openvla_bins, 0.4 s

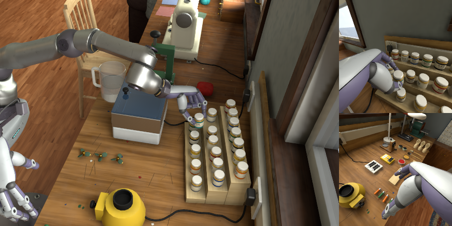R -324 177 800, 28 57 77, 14 77 -62, 106, tips 16 -12 136, 28 115 137, 5 116 138, -18 116 134. L 98 14 1162, 43 85 30, -75 52 -40, 7, tips 15 -28 137, 24 -70 138, 5 -32 78, -11 -28 71. Camera 907, 7 -74 -66

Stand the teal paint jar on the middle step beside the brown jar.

128 128 128 128 128 128 255 128 128 128 128 128 128 128 128 128 128 128 128 141 129 136 127 129 128 0 128 128 128 128 128 128 128 128 128 128 128 128
